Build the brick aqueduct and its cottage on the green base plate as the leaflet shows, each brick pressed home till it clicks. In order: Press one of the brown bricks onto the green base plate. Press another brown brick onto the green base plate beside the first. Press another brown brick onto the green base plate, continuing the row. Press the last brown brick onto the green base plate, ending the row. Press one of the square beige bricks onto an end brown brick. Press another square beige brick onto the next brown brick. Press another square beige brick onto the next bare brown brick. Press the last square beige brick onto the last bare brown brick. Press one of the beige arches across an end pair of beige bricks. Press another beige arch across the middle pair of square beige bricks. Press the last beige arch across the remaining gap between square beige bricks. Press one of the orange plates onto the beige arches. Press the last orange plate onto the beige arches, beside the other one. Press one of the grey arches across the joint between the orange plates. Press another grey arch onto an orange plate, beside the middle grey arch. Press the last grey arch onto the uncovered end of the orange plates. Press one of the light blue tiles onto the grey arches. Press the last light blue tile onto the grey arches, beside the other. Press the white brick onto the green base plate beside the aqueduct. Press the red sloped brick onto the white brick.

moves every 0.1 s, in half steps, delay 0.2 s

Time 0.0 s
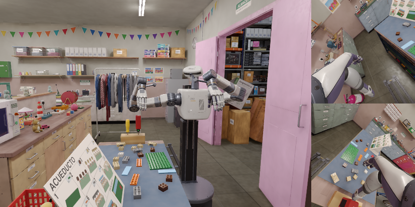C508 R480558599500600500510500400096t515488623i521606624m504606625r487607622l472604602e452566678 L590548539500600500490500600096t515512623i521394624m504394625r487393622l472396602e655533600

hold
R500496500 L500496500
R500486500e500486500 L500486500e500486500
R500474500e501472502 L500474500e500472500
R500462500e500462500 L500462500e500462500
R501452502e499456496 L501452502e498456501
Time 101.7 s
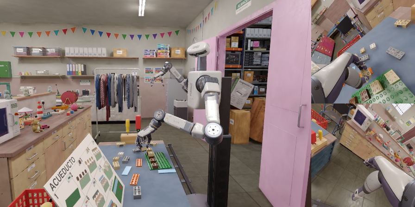C508 R506521719500600500400500493096t515488623i521606624m504606625r487607622l472604602e586528745 L485609530499600499599501514022t516472624i523438625m506432626r490457556l478458551e580575491

L535530466498494499500
L517536482
L505532493
L500522500
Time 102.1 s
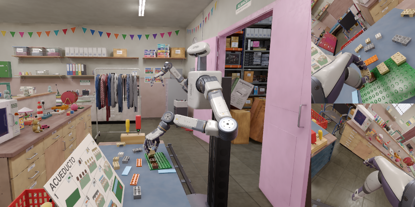C508 R506521719500600500400500493096t515488623i521606624m504606625r487607622l472604602e586528745 L497611519500600499598500519022t516472624i524438624m506432626r490457556l478458551e594567484

L500512500
hold
hold
hold
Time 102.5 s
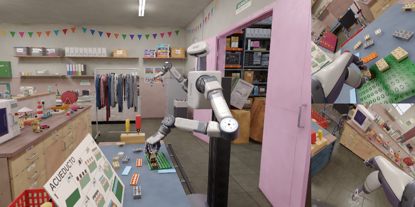C508 R506521719500600500400500493096t515488623i521606624m504606625r487607622l472604602e586528745 L497615518500600499598500520022t515472624i524439624m506432626r490457556l478458551e596568485

hold
hold
L502498501503500499500t501476492i499506498m499515494
L503490499506500502500t501479493i499504498m499514494
L501488498516502509500t500481494i499504499m500513495
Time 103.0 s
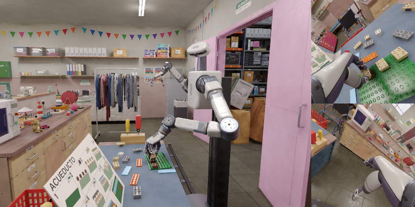C508 R506521719500600500400500493096t515488623i521606624m504606625r487607622l472604602e586528745 L497615518500600499598500520022t515472624i524439624m506432626r490457556l478458551e596568485

L502492497527502514500t500482495i499503499m500514494
L505498493533502515500t500483495
L505504493533504515500t500484495
L505506493533504515500t500484496i500502500e531464483
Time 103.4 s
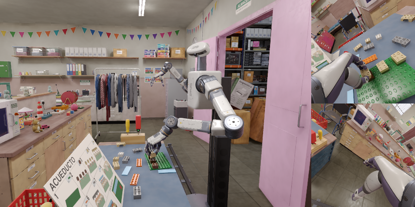C508 R506521719500600500400500493096t515488623i521606624m504606625r487607622l472604602e586528745 L498614518493599513598504519022t515472624i523438624m506432626r490457556l478458551e600565483

L505508493533504515500e525462481
L502508494532502517500e515460479
L502508494529502515500t500484496m500513495e503460478
L502506497518502510500e495470482
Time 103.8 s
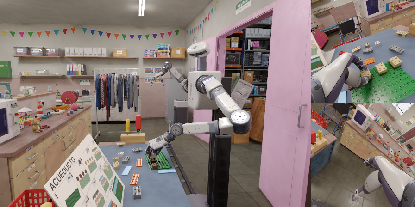C508 R506521719500600500400500493096t515488623i521606624m504606625r487607622l472604602e586528745 L498615517483591537598511518023t515473624i524438624m506432626r490457556l478458551e607558479

L501504498508500506500i499501500
L500502500505500503500
hold
hold
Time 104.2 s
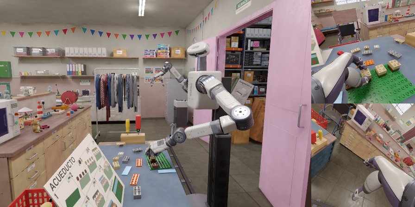C508 R506521719500600500400500493096t515488623i521606624m504606625r487607622l472604602e586528745 L498616517478585547597515519023t515473624i523438625m507432626r490457556l478458551e607551476

hold
L499500502508504503500
L499502497514504505500
L500504490
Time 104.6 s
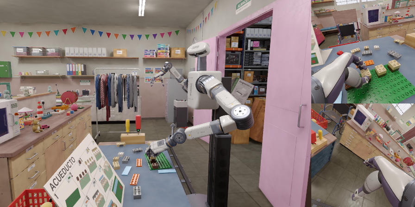C508 R506521719500600500400500493096t515488623i521606624m504606625r487607622l472604602e586528745 L498616517477584549597515518023t515473624i523438625m507432626r490457556l478458551e607551475

L500504493506500502500
L501504498
L500506500
L502508501
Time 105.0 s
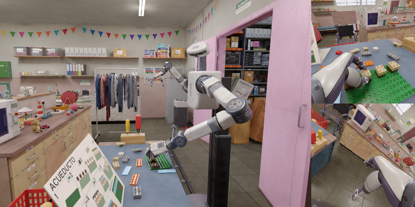C508 R506521719500600500400500493096t515488623i521606624m504606625r487607622l472604602e586528745 L498616516476580555597516518023t515473624i523438625m507432626r490457556l478458551e600541470

L500508500
L500508500
hold
hold
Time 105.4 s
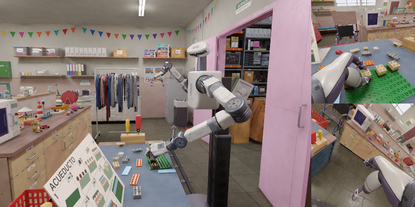C508 R506521719500600500400500493096t515488623i521606624m504606625r487607622l472604602e586528745 L498617516476580555597517518023t516473624i523438625m507432626r490457556l478458551e598541469

L499514502t499482494i500503499m499515494
L499520502t500475491i500506498m499518492
L502522501t499474491
L502522501i499506498
hold
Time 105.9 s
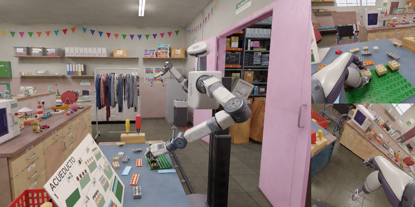C508 R506521719500600500400500493096t515488623i521606624m504606625r487607622l472604602e586528745 L498618516476580555597517518022t517472624i524438624m506432625r490457556l478458551e597541469

L500520500t501474490i498509497m499515494
hold
hold
L502526501t501472490i498510497m500516494
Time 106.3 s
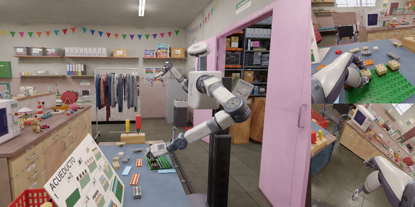C508 R507521720500600500400500493096t515488623i521606624m504606625r487607622l472604602e586528745 L498618516475580555597518518022t517472624i524438624m506432625r490457556l478458551e597540469

L502530501t502471489i498511496m500517493
hold
Lt501470488
hold
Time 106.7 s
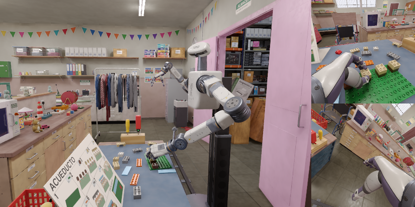C508 R507521720500600500400500493096t515488623i521606624m504606625r487607622l472604602e586528745 L498618516474579555597519518022t517472624i524438624m507432625r490457556l478458551e596540469

hold
L504528501
hold
L507530500498500496500
L508530498497500498500
hold
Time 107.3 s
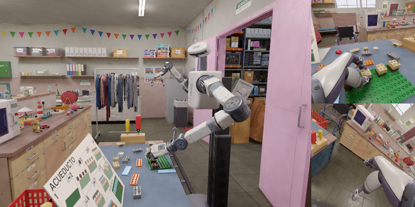C508 R507521720500600500400500493096t515488623i521606624m504606625r487607622l472604602e586528745 L498618516474579555597519518022t518471623i525438624m507432625r490457556l478458551e596540469

hold
L503514499t500478493i497509498m498514496
L500500500t500492498i499503499m499505499
L498498499t500501500i500499500m500499500
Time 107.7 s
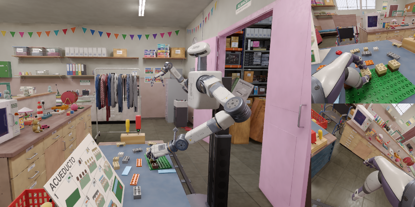C508 R507521720500600500400500493096t515488623i521606624m504606625r487607622l472604602e586528745 L499619516473579555596521518022t518471623i525437624m507431625r490457556l478458551e597540469

L498496499t501503500i501497500m501497500
L497478501498500499500t500504499i501494500m501495499
L491458503497500498500t499509500i500488501m500493499r500502504l500502504
L468454507491502496500t498508501i499491501m499496500r500501503l500501503
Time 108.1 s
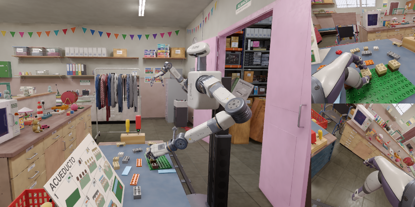C508 R506521719500600500400500493096t515488623i521606624m504606625r487607622l472604602e586528745 L498618516475580554597518518026t518473624i525436624m507429626r490457556l478458551e599541470

L443462512486504493500t498505501m499499500r500502507l501502506
L415476515482506490500r500501504e450584531
L400490519481508489500t499500500l500500503e421590538
L393496521480508491500r500500502l500500502e395578540
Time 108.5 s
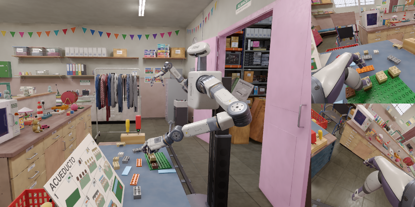C508 R506521719500600500400500493096t515488623i521606624m504606625r487607622l472604602e586528745 L492610517478584549597517515042t516482624i524425625m507424626r490459560l478460554e600547472

L389498521478508490500r500500502l500500502
L388498522478508490500r500500502
L388496522477506491500r500500502
L390502522477506491500
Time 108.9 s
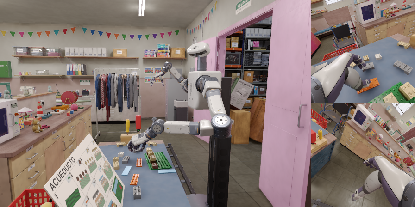C508 R506521719500600500400500493096t515488623i521606624m504606625r487607622l472604602e586528745 L470609521488592537599510507042t516482624i524425625m506424625r490459564l478461558e580564481

L399508520480506491500
L417522518481506492500r500500501
L440536513485504494500
L469540506489502498500
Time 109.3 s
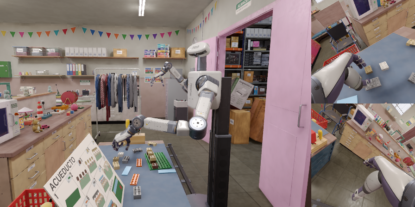C508 R506521719500600500400500493096t515488623i521606624m504606625r487607622l472604602e586528745 L448610525497597523600503501042t516482624i524425625m506424625r490459565l478461559e553568492

L490534500496502499500
L501522498
L501508498
hold
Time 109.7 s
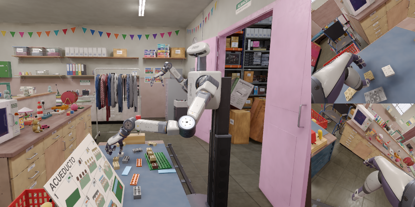C508 R506521719500600500400500493096t515488623i521606624m504606625r487607622l472604602e586528745 L440617527501599515600499498042t516482624i524425625m506424625r490460566l478461559e544569499

hold
L501516498
L504530498499500502500
L503536499t500495500i499502500m500503500r500500499
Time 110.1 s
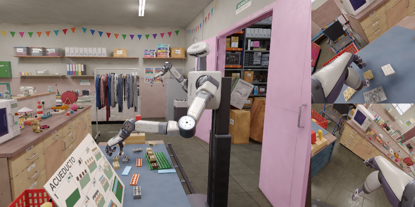C508 R506521719500600500400500493096t515488623i521606624m504606625r487607622l472604602e586528745 L440618527501599515600500498042t516482624i524425625m506424625r490460566l478461559e544569500

L500530500t499500500i499500500m500501500r500501500
L500520500t500494499i499503500m500503499r500500499
Lt500501500i500501500m500501500r500500501
hold
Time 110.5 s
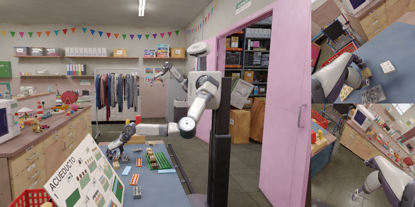C508 R506521719500600500400500493096t515488623i521606624m504606625r487607622l472604602e586528745 L440625526500599515600500498038t515479624i523426625m506426625r490460566l478461559e545571501

Lt500498500i501504500m500504500
Lt500497500m500505500
Lt500496500i500504500m500505500
Lt500497500i500504500m500504500
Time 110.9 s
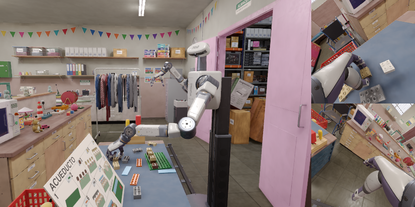C508 R506521719500600500400500493096t515488623i521606624m504606625r487607622l472604602e586528745 L440626526500599515600500498034t515478624i524429625m506429625r490460566l478461559e545571501

Lt500502500i500504500m499500500
Lt499500500i499500500m500501500
Lt500492499i499502500m500503499r500500498
Lt501484497i499505499m500507498r500500497l501500497
Lt502481496i499508498m500509497
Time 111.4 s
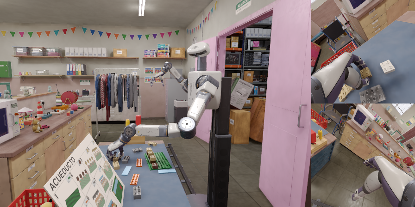C508 R506521719500600500400500493096t515488623i521606624m504606625r487607622l472604602e586528745 L440626526500599515600500498031t515478624i524433625m506432625r490460567l478461559e545571501

Lt502483496r500500497
Lt501482495i499511497m500511496r500500497l501500498
Lr500500497l500500498
Li499510497m499510497r500500497l500500498
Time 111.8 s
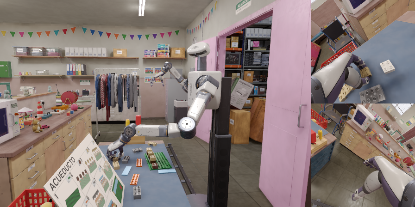C508 R506521719500600500400500493096t515488623i521606624m504606625r487607622l472604602e586528745 L440626526500599515600500498027t515475624i523433625m507433625r490460563l479461556e545571501

L500496500r500500497l500500498
L503478499
L507458497t502481495r500499497l500499498
L524452490500496500500
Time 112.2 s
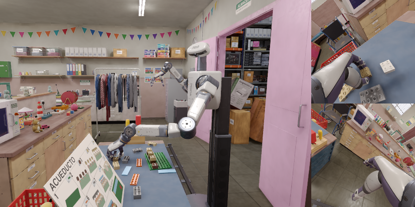C508 R506521719500600500400500493096t515488623i521606624m504606625r487607622l472604602e586528745 L440625526500599515600500498026t515475624i524434625m506434625r491460560l479460554e545571501

L548454479500494500500
L574466470500492500500r499499499l500499499
L590474464500492500500
L596482462501490498500
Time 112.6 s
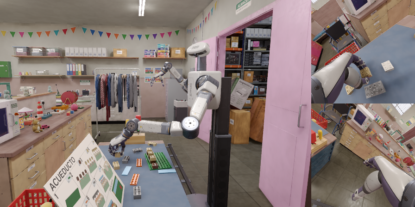C508 R506521719500600500400500493096t515488623i521606624m504606625r487607622l472604602e586528745 L445616524499599514600501500027t515475624i523434625m506434625r491459557l479459552e550569496

L596484459501490498500r500498499
L596486459501492498500
L598486460500492500500
L599486461500490500500e589424444
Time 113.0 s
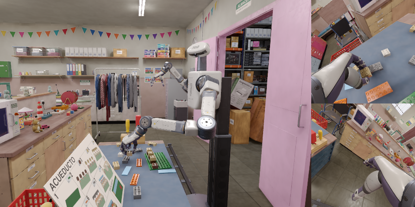C508 R506521719500600500400500493096t515488623i521606624m504606625r487607622l472604602e586528745 L465612516498599514600501508027t515475624i523434625m506434625r490458556l478459551e569565483

L596486462500490500500e581408449
L589492462501492498500e571400456
L581504466501492498500e554394464
L563520475501494498500e532424478
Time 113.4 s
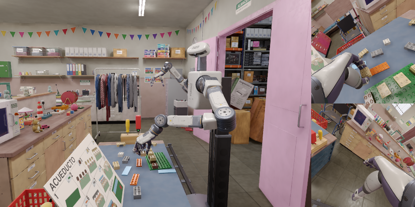C508 R506521719500600500400500493096t515488623i521606624m504606625r487607622l472604602e586528745 L486608507497599514599501515027t515475624i523434625m506434625r490457556l478459551e588550472

L545534484501496498500e523470494
L523538491e517508504
L508532496500498500500e509524508
L501522498e503522507
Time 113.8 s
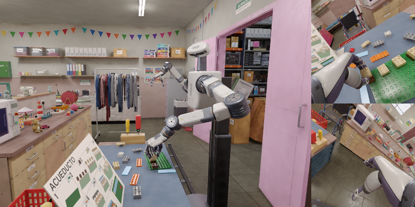C508 R506521719500600500400500493096t515488623i521606624m504606625r487607622l472604602e586528745 L499612502496599515598501519027t515475624i523434625m506434625r490457556l478459551e596535467

L500510500
L500504500
hold
hold
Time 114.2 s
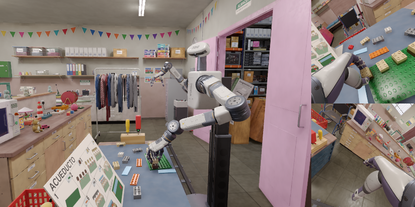C508 R506521719500600500400500493096t515488623i521606624m504606625r487607622l472604602e586528745 L500616502496599515598501520027t515475624i523434625m506434625r490457556l478459551e598539468

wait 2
L500504500497500498500
L500508500493500495500
L500508500
L498508499
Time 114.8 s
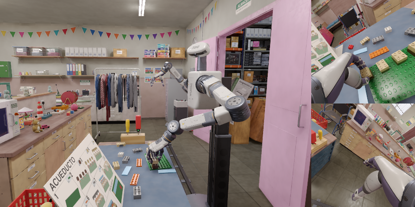C508 R506521719500600500400500493096t515488623i521606624m504606625r487607622l472604602e586528745 L501617501497599514598500520027t515475624i523434625m506434625r490457556l478459551e597539469

L500510500
L500510500
hold
hold
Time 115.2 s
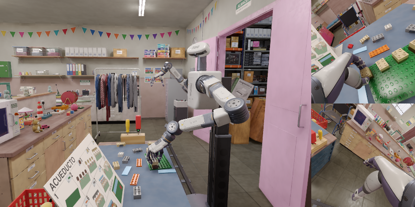C508 R506521719500600500400500493096t515488623i521606624m504606625r487607622l472604602e586528745 L500618501498599512598500520026t515475624i523434625m506434625r490457556l478459551e597542469

hold
L502514501t502477493i499510498m500511496
L502520501t503468488i498515496m499515494
L503522499t504466487i498515495m499516493
L501522498i498516495
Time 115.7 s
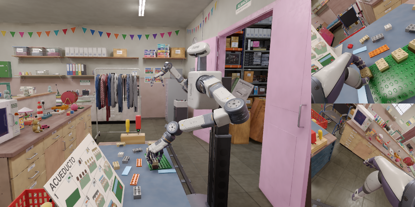C508 R506521719500600500400500493096t515488623i521606624m504606625r487607622l472604602e586528745 L500619501498599512598500520026t515475624i523434625m506434625r490457556l478459551e597542470

hold
hold
hold
L503510499t501482495i499508498m500508497
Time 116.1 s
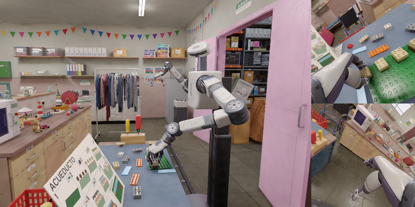C508 R507521720500600500400500493096t515488623i521606624m504606625r487607622l472604602e586528745 L500620501497599512598500519025t515475624i523435625m506435624r490457556l478459551e597543470

L503502499t500499500i500500501m500500501
L500502500t500502500i500498500m500498500
L502498501t500504500i500496500m500496500
L502478501t500505500i500494500m500494500r500501502l500501501
L501452498t500504500i500494500m500494500r500503503l501503503
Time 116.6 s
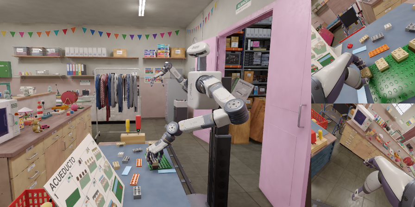C508 R506521719500600500400500493096t515488623i521606624m504606625r487607622l472604602e586528745 L500619501498599512598500520029t515477624i523433626m506433625r490457556l478459551e597542470

L501428498t500501500r500501505l501502505
L499416502i500499500r500501503l500501503e499434484
L498410503r500499505l500500502e519472496
L502412501r500501505l500500502e528500505
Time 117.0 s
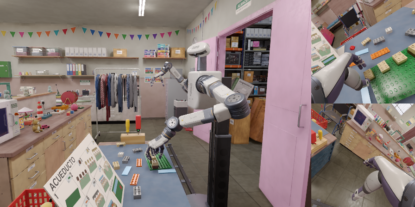C508 R506521719500600500400500493096t515488623i521606624m504606625r487607622l472604602e586528745 L501610501498599512598500520040t515481624i523427626m506427625r490459559l479461554e596533467

L503424499e523506506
L500440500r500500502
L498464499r500500501l501500502
L498486499m501500500
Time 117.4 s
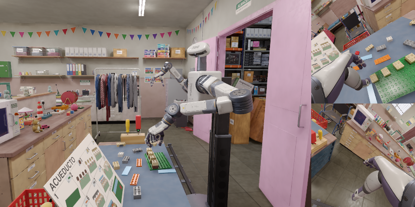C508 R506521719500600500400500493096t515488623i521606624m504606625r487607622l472604602e586528745 L501592502498599512598499520039t515480624i523427626m506426625r490460565l478461557e601530467

hold
Ll500500501
hold
hold
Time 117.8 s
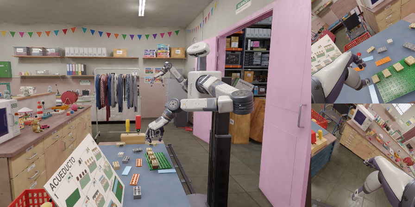C508 R506521719500600500400500493096t515488623i521606624m504606625r487607622l472604602e586528745 L501588501498599512598499520039t515480624i523427626m507426625r490460566l479461559e602531467

L502502501
L504506501498502499500e504516505
L509508504497502498500e508532510
L510510510497504498500e507544515
L510514517498508496500e506552516
